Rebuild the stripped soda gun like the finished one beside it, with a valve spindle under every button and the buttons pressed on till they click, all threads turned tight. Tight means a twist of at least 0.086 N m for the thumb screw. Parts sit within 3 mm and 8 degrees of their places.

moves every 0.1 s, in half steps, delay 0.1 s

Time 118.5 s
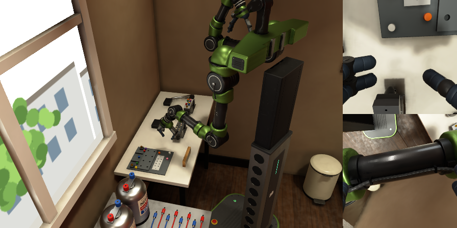C535 R594660677500600500429500571126t500425646i512574647m488574647e561686707 L478826639502600497408503539054t500536636i512465637m488465637e552772572

L442552385503486503500t500496497i500502498m500503497
L442556387503486503500t500498496i500501497m500501496
L446558394503488503500t500500499i500500499m500499500
L451554405501488504500t500498499i500502498m500501499
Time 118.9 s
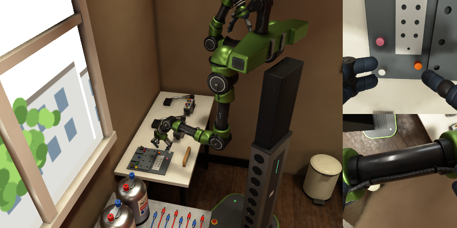C535 R594660677500600500429500571126t500425646i512574647m488574647e561686707 L468834620501600499405502532048t500533633i512468633m488468633e556772568

L462550425500490502500t500501500i500499500m500499500
L477548450t500498499i500501500m500502499
L489540472500496502500t500496498i500503499m500503498
Lt500500497i500500498m500501498
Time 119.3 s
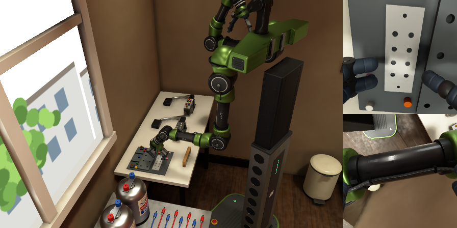C535 R594660677500600500429500571126t500425646i512574647m488574647e561686707 L462843608501600500404501527048t500533632i512468632m488468633e556772568

Lt500500499i500500499m500500499
Lt500502499i500499499m500499499
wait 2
Li500499500
hold
